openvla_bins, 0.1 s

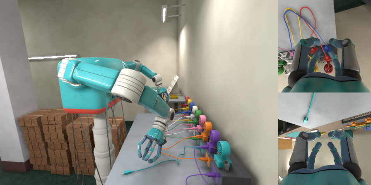R 27 270 588, -46 79 -41, 16 -37 -91, 29, tips 0 -22 123, 21 0 123, 0 21 123, -21 0 123. L 235 76 1274, 36 93 4, -31 8 95, 35, tips 0 24 123, 24 0 123, 0 -24 123, -24 0 123. Base. Camera 465, -5 -98 -19

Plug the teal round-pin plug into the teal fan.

118 129 130 131 152 132 59 128 128 128 128 128 128 128 128 128 128 128 128 128 128 128 128 128 128 71 128 128 128 128 128 128 128 128 128 128 128 128 128 128 128
